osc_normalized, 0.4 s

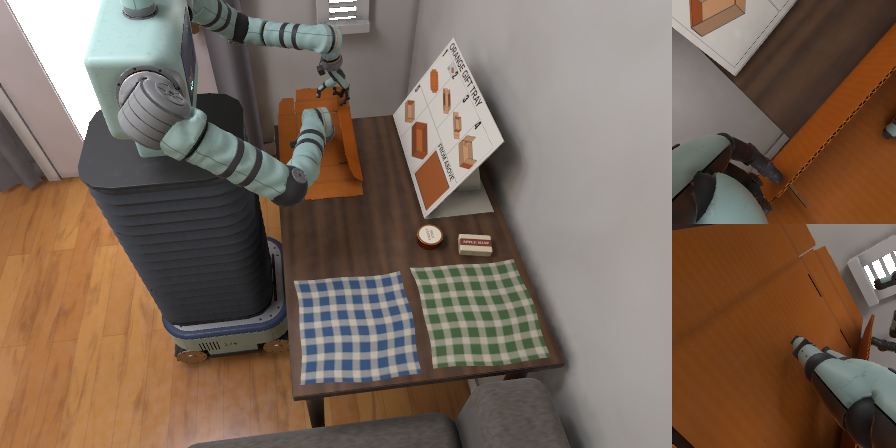R 398 77 4, 22 -16 -96, 13 98 -14, 24, tips 46 87 62, 24 119 82, 3 128 87. L 422 260 58, -46 2 -89, -89 4 46, 45, tips 13 0 101, 13 -79 102, 5 -36 62. Base. Camera 290 -987 1063, 7 60 -79, 99 -13 -1

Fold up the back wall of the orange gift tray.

[0.000, 0.000, 0.000, 0.000, 0.000, 0.000, 0.78, 0.000, 0.000, 0.000, -0.006, -0.007, 0.006, 0.003, 0.002, -0.017, 0.102, -0.003, 0.065, 0.000, 0.000, 0.000, 0.02, 0.000, 0.000, 0.000, 0.000, -0.003, 0.006, 0.000, 0.000, 0.000, 0.000, 0.000, 0.000]
